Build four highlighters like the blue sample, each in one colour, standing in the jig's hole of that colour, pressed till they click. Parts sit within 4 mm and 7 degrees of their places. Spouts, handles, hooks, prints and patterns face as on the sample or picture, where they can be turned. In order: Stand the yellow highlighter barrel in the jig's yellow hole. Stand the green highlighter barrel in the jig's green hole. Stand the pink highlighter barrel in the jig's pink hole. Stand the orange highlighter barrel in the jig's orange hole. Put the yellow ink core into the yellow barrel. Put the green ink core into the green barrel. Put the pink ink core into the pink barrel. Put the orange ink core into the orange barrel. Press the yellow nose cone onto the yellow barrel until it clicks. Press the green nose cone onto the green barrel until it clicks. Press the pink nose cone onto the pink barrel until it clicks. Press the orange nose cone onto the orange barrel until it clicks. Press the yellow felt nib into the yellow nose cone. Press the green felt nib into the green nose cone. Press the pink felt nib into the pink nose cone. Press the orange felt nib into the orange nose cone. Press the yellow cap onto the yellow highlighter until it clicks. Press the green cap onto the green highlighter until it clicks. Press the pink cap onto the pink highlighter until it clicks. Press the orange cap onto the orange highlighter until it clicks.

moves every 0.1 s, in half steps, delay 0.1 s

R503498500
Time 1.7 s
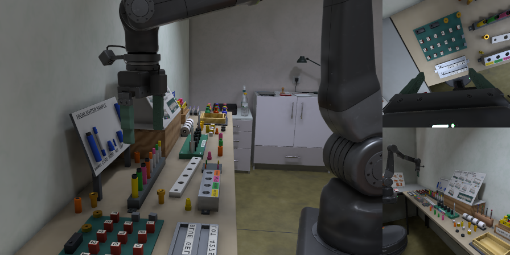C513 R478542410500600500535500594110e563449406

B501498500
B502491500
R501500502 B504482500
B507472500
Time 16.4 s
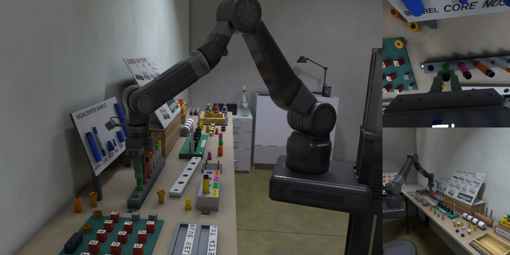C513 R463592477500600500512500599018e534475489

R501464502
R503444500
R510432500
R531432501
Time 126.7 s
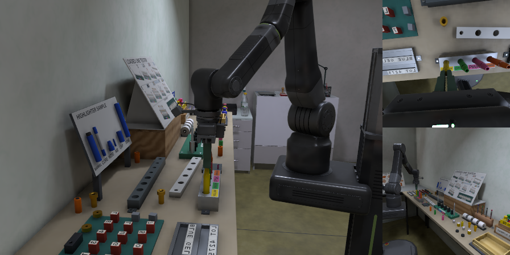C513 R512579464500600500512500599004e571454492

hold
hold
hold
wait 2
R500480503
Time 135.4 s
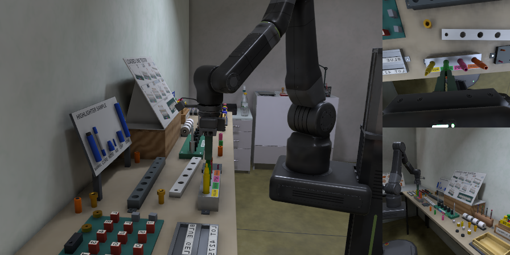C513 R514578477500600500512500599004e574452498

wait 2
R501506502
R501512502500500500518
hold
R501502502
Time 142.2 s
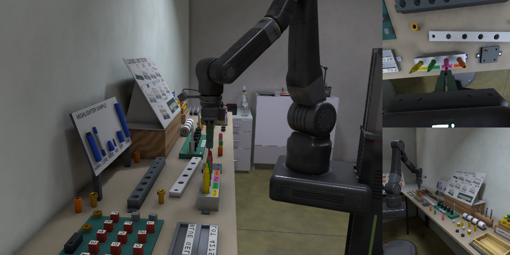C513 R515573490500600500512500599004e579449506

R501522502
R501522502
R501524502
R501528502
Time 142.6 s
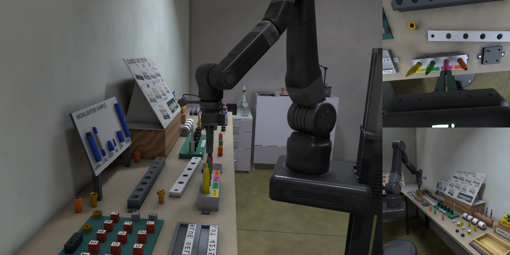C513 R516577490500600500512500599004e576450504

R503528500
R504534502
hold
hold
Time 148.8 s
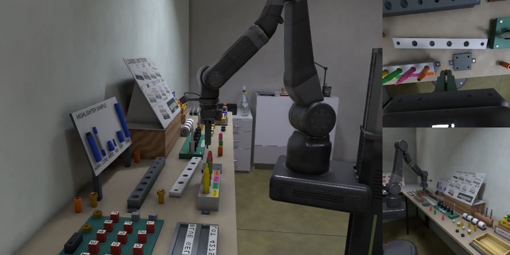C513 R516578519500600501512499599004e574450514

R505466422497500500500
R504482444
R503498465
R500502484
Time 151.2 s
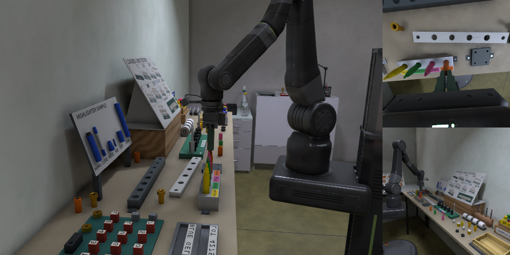C513 R517578503500600500512500599004e577449508

hold
R501498502
R503500500
R503506500
R500512500500500500518
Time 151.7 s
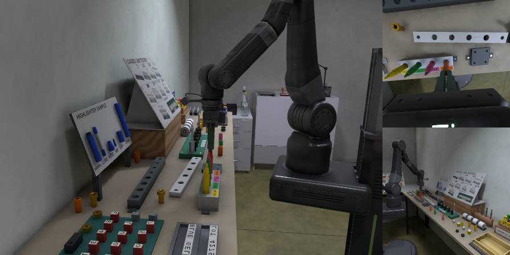C513 R517578503500600500512500599004e577449508

hold
R501502502
hold
hold
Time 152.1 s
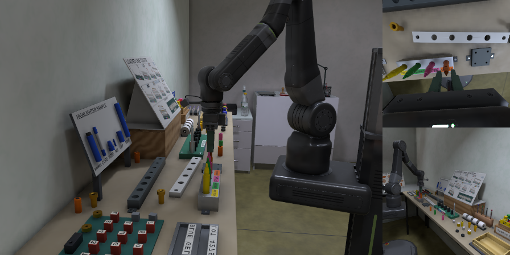C513 R517579503500600500512500599022e576450508

hold
R501482502
R501464504500500500506
R502462522
R503470546
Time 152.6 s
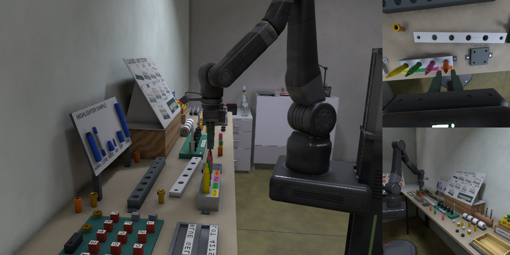C513 R517575504500600500512500599022e579449509

R504484576500502500500
R504496596500504500500
R504500606
R505500608502502499500
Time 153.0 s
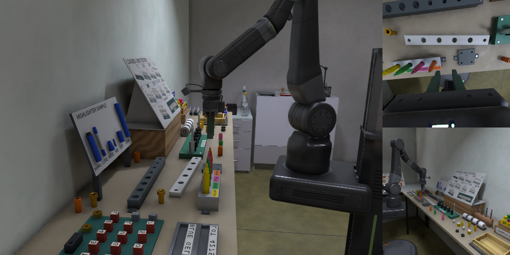C513 R518571519500600499513501599028e583448514

R505500608503504500500
R504502609
R504502609500502500500
R504500609502504499500
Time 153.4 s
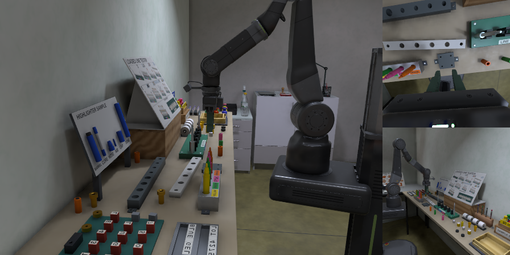C513 R518571542500600500515500599028e581448520

R505500610503504500500
R504500609
R504502609502502499500
R504500609502504499500
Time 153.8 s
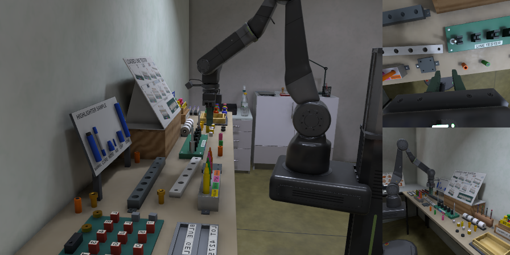C513 R519571566499600499518501598028e575450528

R504500609
R505500608503504500500
R504502606
R504500606500502500500
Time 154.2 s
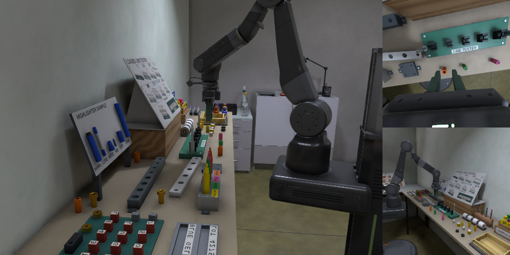C513 R520572590500600500520500598028e569453539

R504500606500504500500
R505500608
R504500606503502500500
R504498606503504500500
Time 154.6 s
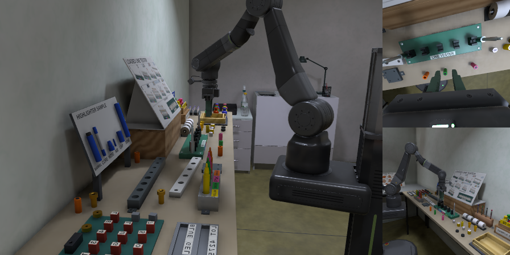C513 R521572617500600499523501597028e563461556

R506498605
R506500605500502500500
R504500603500504500500
R504498603
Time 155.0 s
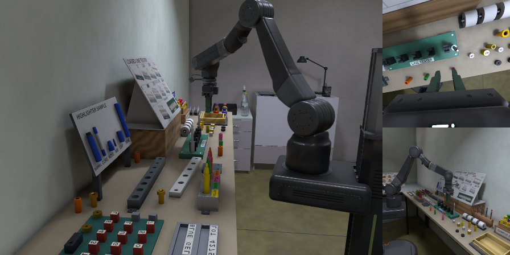C513 R522572638500600499524501597028e561467567

R504498603503504500500
R504498603
R504500603502502499500
R504506603500502500500
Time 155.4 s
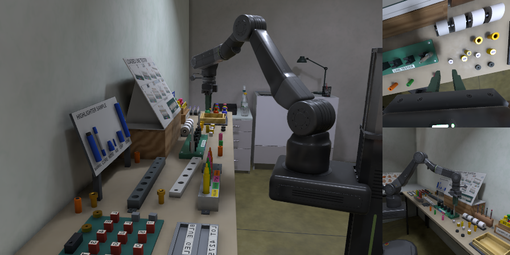C513 R522572661500600500527501596028e558480582

R503530592501504502500
R504556573
R502576542
R501582514
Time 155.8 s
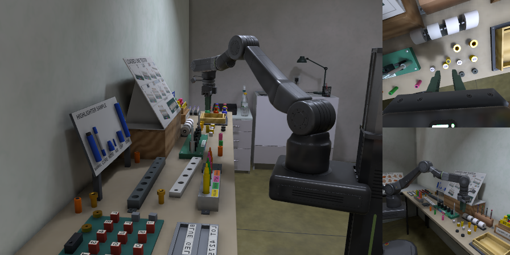C513 R523581683500600499529501596028e554502599

R500564500
R500540497
R500518497
R500504497
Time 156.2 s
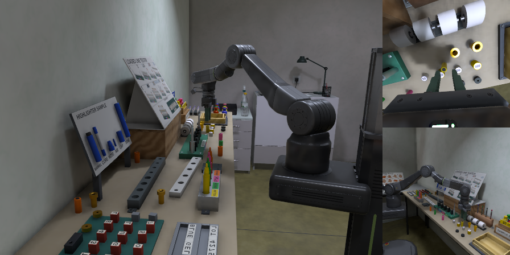C513 R523593684500600500529500596028e554505601

hold
hold
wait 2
R501496494
hold
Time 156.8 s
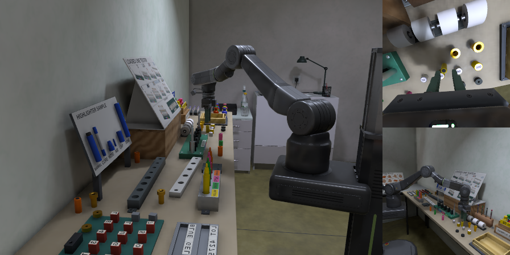C513 R523594684500600500529500596028e553506601

R501496494
hold
hold
R502516493
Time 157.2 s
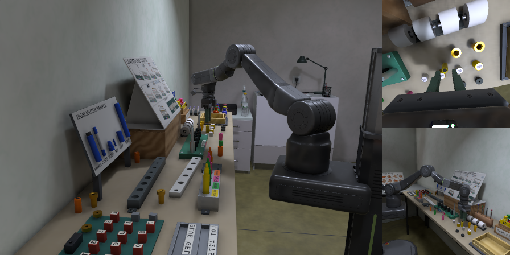C513 R523594683500600500529500596028e553505601

R501534489
R501542492
R501536494
R502520496
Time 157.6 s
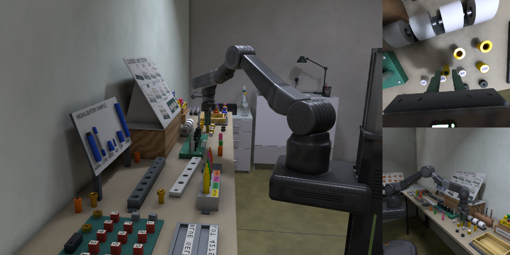C513 R523601682500600500529500596028e553507602

hold
hold
R502498499500500500472
hold
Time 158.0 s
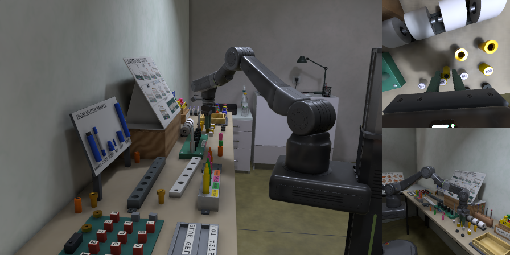C513 R523603682500600500529500596028e553507602

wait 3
R500498497
hold
hold
R500478497
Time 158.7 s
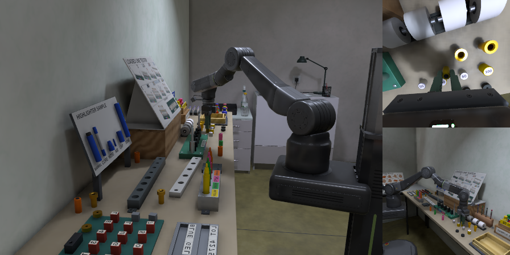C513 R523603682500600500529500596018e552508602

R500456497
R502426499
R502406496
R501392492
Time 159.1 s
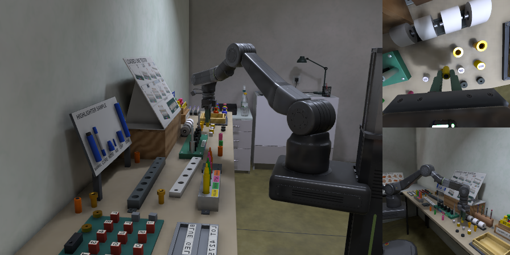C513 R523592682500600500529500596018e553504600

R501394482
R499414453
R496438420500498500500
R497464398
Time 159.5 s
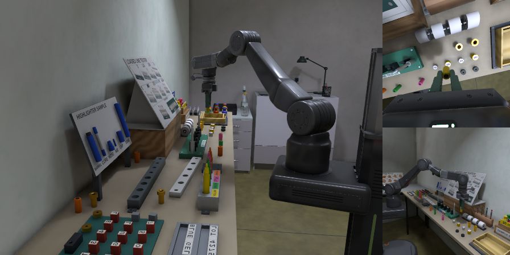C513 R523572675499600500529500596018e556492593

R498484390499498498500
R497494388499498498500
R494494388500496500500
R495494387
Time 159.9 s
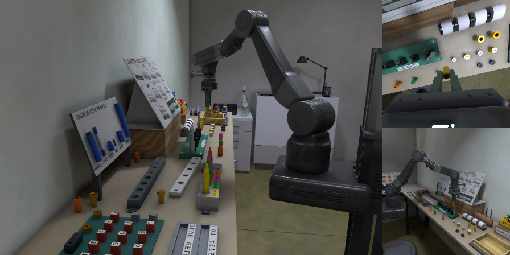C513 R522568651500600500527500596018e559474577

R495494387500498500500
R495492387
R497492388497496500500
R497494388
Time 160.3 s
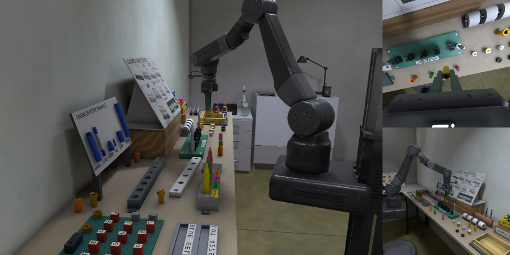C513 R521567627500600501525499597018e563463560

R495494390500498500500
R494494388500498500500
R495494387
R497494388498496501500
